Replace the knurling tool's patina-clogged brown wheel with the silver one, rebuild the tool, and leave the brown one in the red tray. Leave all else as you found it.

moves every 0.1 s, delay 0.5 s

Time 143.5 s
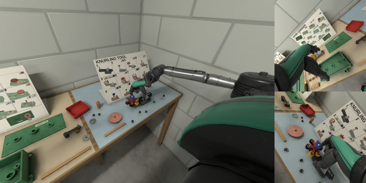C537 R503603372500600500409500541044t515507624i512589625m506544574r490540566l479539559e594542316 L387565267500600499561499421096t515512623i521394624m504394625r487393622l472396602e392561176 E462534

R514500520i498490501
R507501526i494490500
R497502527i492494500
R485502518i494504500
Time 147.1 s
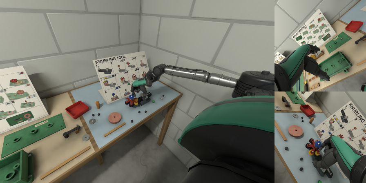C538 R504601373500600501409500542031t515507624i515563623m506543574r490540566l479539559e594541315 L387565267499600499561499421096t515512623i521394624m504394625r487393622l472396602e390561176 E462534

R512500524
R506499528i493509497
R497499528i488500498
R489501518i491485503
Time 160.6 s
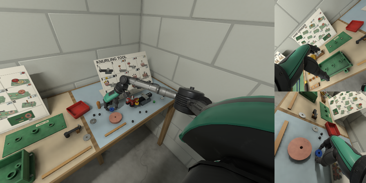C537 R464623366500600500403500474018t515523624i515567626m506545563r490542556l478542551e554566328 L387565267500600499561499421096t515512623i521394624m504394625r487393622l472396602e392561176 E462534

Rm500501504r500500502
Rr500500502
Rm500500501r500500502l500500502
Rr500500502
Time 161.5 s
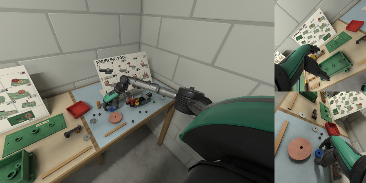C537 R464623366500600500403500474026t515518624i515576626m506544574r490540565l479539559e554566328 L387565267500600499561499421096t515512623i521394624m504394625r487393622l472396602e392561176 E462534

R507456501500503500500
R512466503500507500500e517485502
R513480504500512500500e520488500
R512489503500516500500
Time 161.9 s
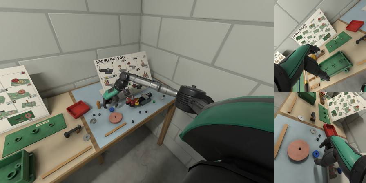C537 R464614366500600500403500474027t515517624i515576626m506544574r490540566l479539560e556563329 L387565267500600499561499421096t515512623i521394624m504394625r487393622l472396602e392561176 E462534

R512495503499518500500
R513496503500519500500
R515498504500519500500
R516499504500518500500
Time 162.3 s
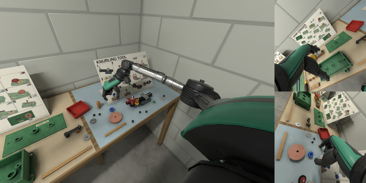C537 R467599367500600501401500483028t515517624i515576626m506544574r490540566l479539560e562557330 L387565267500600499561499421096t515512623i521394624m504394625r487393622l472396602e392561176 E462534

R516500504500518500500
R516500504500518500500
R517500504500518499500
R517500504500518499500
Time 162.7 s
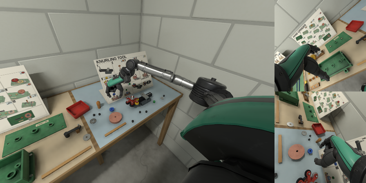C537 R472598368500600500400500507028t515517624i515576626m506544574r490540566l479539560e568555328 L387565267500600499561499421096t515512623i521394624m504394625r487393622l472396602e392561176 E462534

R516500504500519500500
R516500504500519500500
R516500504500518500500
R516500504500518500500
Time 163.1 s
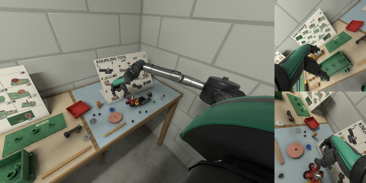C537 R480597370500600500406500535028t515517624i515576626m506544574r490540566l479539560e578552325 L387565267500600499561499421096t515512623i521394624m504394625r487393622l472396602e392561176 E462534

R516499505500518500500
R517499505500519499500
R516500504500519499500
R515501503500517500500
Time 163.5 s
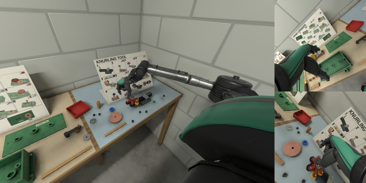C537 R486598371500600500419500558028t515517624i515576626m506544574r490540566l479539560e583549323 L387565267500600499561499421096t515512623i521394624m504394625r487393622l472396602e392561176 E462534

R511506503500513500500
R508510502500508500500
hold
R501503500500501499500
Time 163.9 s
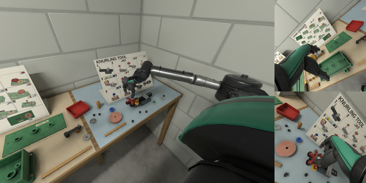C537 R493598373500600500437500578028t515517624i515576626m506544574r490540566l479539560e587547321 L387565267500600499561499421096t515512623i521394624m504394625r487393622l472396602e392561176 E462534

hold
hold
hold
R501508500
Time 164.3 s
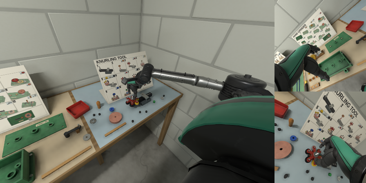C537 R496601374500600500448500585028t515517624i515576626m506544574r490540566l479539560e588547320 L387565267500600499561499421096t515512623i521394624m504394625r487393622l472396602e392561176 E462534

R501516499t500503500i500497500
R500519499t500508500i500491500
R500515500t500511500i500488500
R500509500t500511500i500488500
Rt500508500i500494499
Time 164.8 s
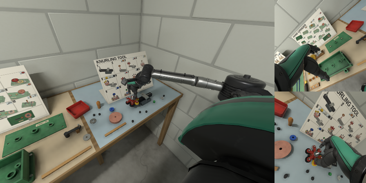C537 R496601374500600500448500585028t515517624i515576626m506544574r490540566l479539560e588547320 L387565267500600499561499421096t515512623i521394624m504394625r487393622l472396602e392561176 E462534

R500502499t500500499
R500502500500500500500t501504499i501493498m500500499r500501498l500500498
Rt501506498i501491498m500500497r500500497l501500497
R500502499m500500497r500500497
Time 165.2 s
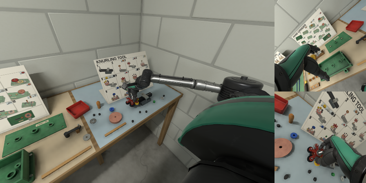C537 R496607374500600500448501585017t515524624i515569626m506543574r490540566l479539560e587549320 L387565267500600499561499421096t515512623i521394624m504394625r487393622l472396602e392561176 E462534

Rt501509498i501491498m500500497r500500497l501501497
Rm500500497r500500497
Rm500500497r500500497l500500498
Rm500500497r500500497l500500498
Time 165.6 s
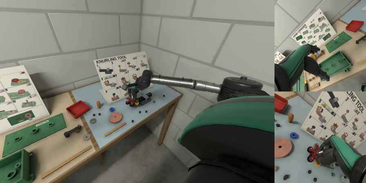C537 R496607375500600500448500585013t515526624i515565625m506544573r490540565l479539559e587549320 L387565267500600499561499421096t515512623i521394624m504394625r487393622l472396602e392561176 E462534

hold
Rm500500497r500501497l500501498
hold
Rm500500497l500501498
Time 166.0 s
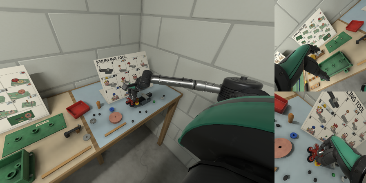C537 R496607374500600500448500585012t515526624i515564625m506544569r490540561l479540555e587549320 L387565267500600499561499421096t515512623i521394624m504394625r487393622l472396602e391561177 E462534

Rm500501498r499501499
hold
hold
R500498499m500500499r500502499l500501499
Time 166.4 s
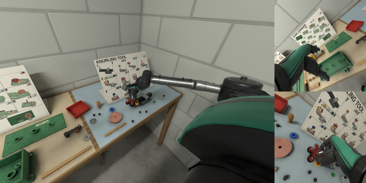C537 R496607374500600500448500585012t515526624i515564625m507544565r490541557l479540553e588549320 L387565267500600499561499421096t515512623i521394624m504394625r487393622l472396602e391561176 E462534

R500495499
R500493500t500506499i501492498
R500491500t500505499i501493498m500500501r500500501l501500501
R500490499t500503500i501495499m500500503r500499502l501499502
R500489499m500499504r500499503l501499503
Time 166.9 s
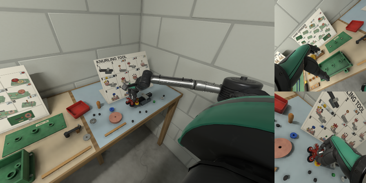C537 R496607374500600500448500585013t515527624i515564625m507545563r490542556l478541551e588549320 L387565267500600499561499421096t515512623i521394624m504394625r487393622l472396602e392561176 E462534

R500484500
R500479500t501505499r500499502l500499502
R500477500t501506498i501494498l500500501
R502480501t501507498i501493498m500501500r500500499l500500499
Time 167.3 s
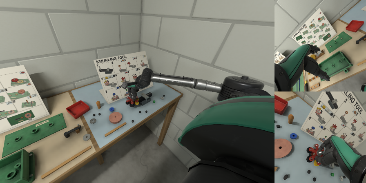C537 R496605374500600500448500585013t515526624i515564625m507545563r490543556l478542551e588548320 L387565267500600499561499421096t515512623i521394624m504394625r487393622l472396602e392561176 E462534

R510487509500502500500t501508498i501492498m500501499
R520495518500505500500i501492498m500501498r500501498l500501498
R531499528500508500500m500501497r500501498
R537500533500509500500t501509498i501491497l500501499
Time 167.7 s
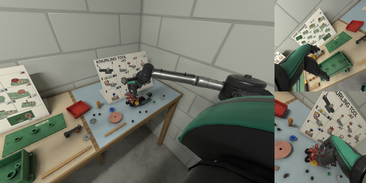C537 R496598374500600500448500585012t515526625i516563626m507544566r490542560l479540554e588547320 L387565267500600499561499421096t515512623i521394624m504394625r487393622l472396602e392561176 E462534

R540500535500509500500r500501498l500500499
R540500535500509500500
R541499536500510500500
R540499536500510500500
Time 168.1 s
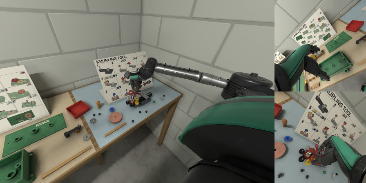C537 R503594381500600500453500588012t515526624i516563625m507545564r490542558l478541552e591544319 L387565267500600499561499421096t515512623i521394624m504394625r487393622l472396602e392561176 E462534

R540500536501510500500
R540500536501510500500
R540501535500510500500e494501505
R538505534500510500500
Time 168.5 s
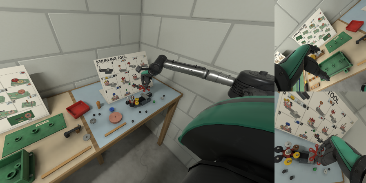C537 R518594394500600500464500593012t515526624i516562625m507545563r490543556l478542551e593542317 L387565267500600499561499421096t515512623i521394624m504394625r487393622l472396602e392561176 E462534

R533517529501508499500
R525534522501506499500
R514545512
R505549504
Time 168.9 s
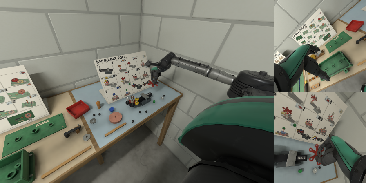C537 R536595411499600499479501598013t515526624i516562625m507545563r490543556l478541551e591542318 L387565267500600499561499421096t515512623i521394624m504394625r488393622l472396602e391561176 E462534

R500543500
R499534499
R500522499
R500514499t500507499i501494499
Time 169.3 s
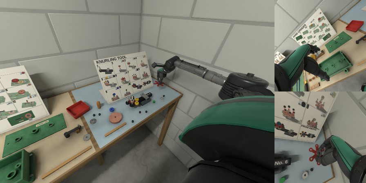C537 R547607420500600499488501599013t515526624i516562625m507545563r490543556l478541551e587547321 L387565267500600499561499421096t515512623i521394624m504394625r487393622l472396602e392561176 E462534

R500506500t500502500i500498500
R499502500t500499500i500501500
Rt500499500
Rt500498500i500502500
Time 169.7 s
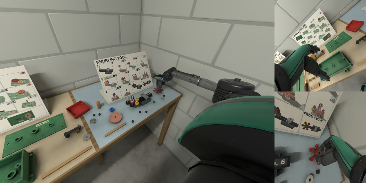C537 R547621421500600500487500599013t515526624i516562625m507545563r490543556l478541551e584552321 L387565267500600499561499421096t515512623i521394624m504394625r487393622l472396602e392561176 E462534

Rt500498500i500502500
Rt500495500i500507500m500500502r500499501l500499501
Ri500508500m500501504r500500503l500500503
Rt500498500i500505500m500498507r500498506l501499503
Rt500501500m499498508r500499503l501498504
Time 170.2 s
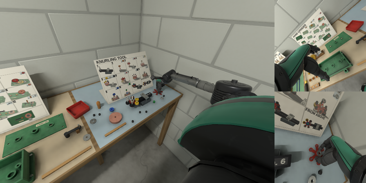C537 R547623421500600500487500599016t515524624i515565625m507545563r490543556l478541551e584553322 L387565267500600499561499421096t515512623i521394624m504394625r487393622l472396602e392561176 E462534

Rt500501500r500497504l501498504
Rm500500503r500498504l500499504
Rm500500502
hold
Rr500501501l501500501
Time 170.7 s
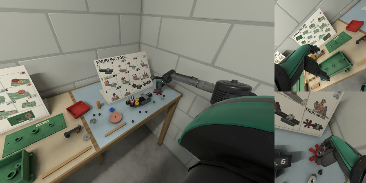C537 R547623421500600500487500599023t515520624i515572625m507545567r490542559l478541554e584553321 L387565267500600499561499421096t515512623i521394624m504394625r487393622l472396602e392561176 E462534

R500497500r500501501
R500486500
R500473500r500500501
R499459498
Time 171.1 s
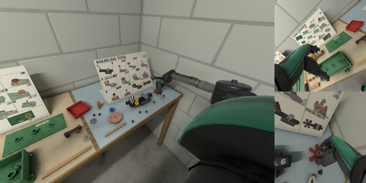C537 R547623421500600500487500599021t515521624i516572625m506543574r490539565l478539559e584553321 L387565267500600499561499421096t515512623i521394624m504394625r487393622l472396602e392561176 E462534

R497453496
R491460493500495500500
R486474490499489500500
R482486488499484500500
R481492487500482501500
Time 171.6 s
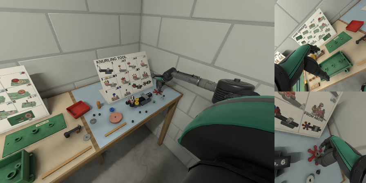C537 R547618421500600500487500599021t515521624i516572625m506543574r490540566l479539559e585551321 L387565267500600499561499421096t515512623i521394624m504394625r487393622l472396602e392561176 E462534

R480497485500481501500
R479499484500481500500
R478500483499481500500
R478500484499482500500
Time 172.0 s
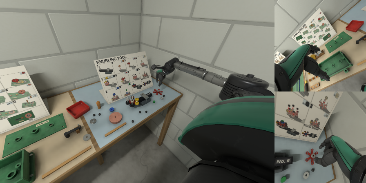C537 R543602417500600500478500598021t515521624i516572625m506543574r490540566l479539559e589545320 L387565267500600499561499421096t515512623i521394624m504394625r487393622l472396602e392561176 E462534

R477500484500482501500
R477500484500481501500
R478500483500481500500
R478500483499481500500e496500503
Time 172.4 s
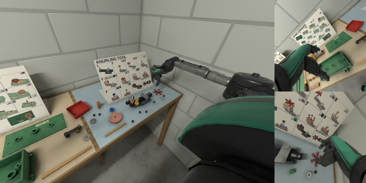C537 R535601412500600501456500590021t515521624i516572625m506543574r490540566l479539559e590544319 L387565267500600499561499421096t515512623i521394624m504394625r487393622l472396602e391561176 E462534

R478500483499482500500
R478499484500482501500
R478500484500481501500
R478499484500481500500
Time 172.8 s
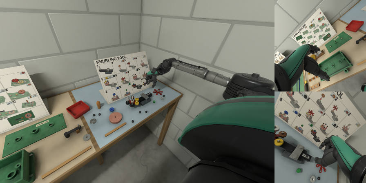C537 R525601405500600501431500573021t515521624i516572625m506543574r490540566l479539559e590545319 L387565267500600499561499421096t515512623i521394624m504394625r487393622l472396602e392561176 E462534

R477500483499482500500
R478499483499482500500
R478500484500481500500
R478499484500481500500
